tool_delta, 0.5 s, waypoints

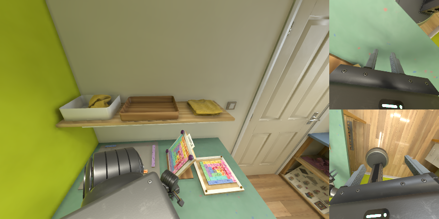R 493 394 -135, 0 100 0, 49 0 -87, 110. L 27 781 322, 1 100 0, -89 1 -45, 35. Base. Head 61 28. Camera 849, 0 47 88, 100 0 0

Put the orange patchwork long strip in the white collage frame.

R502503502500500500500 L501496500500500500500 B470499541 E499500
